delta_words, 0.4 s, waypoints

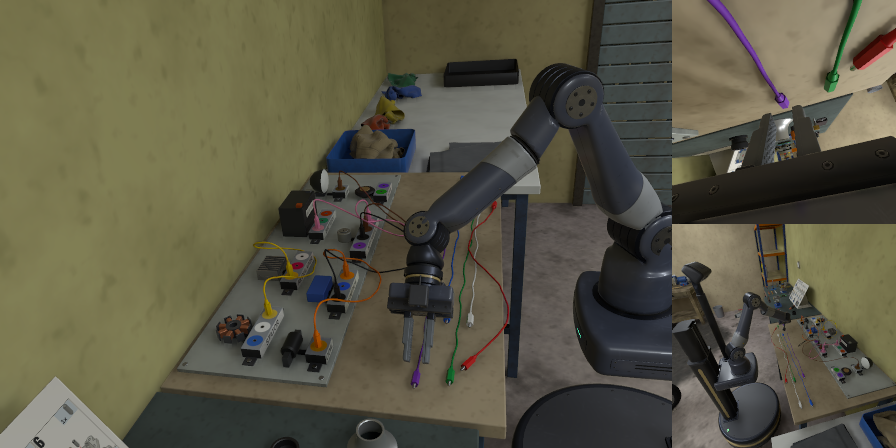R 69 648 725, -21 64 -74, 96 0 -27, 21. Base. Camera 684, -5 46 88, 99 11 0

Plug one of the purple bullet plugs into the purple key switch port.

R left 4 down 18 near 15 tipaway 0 B500500500
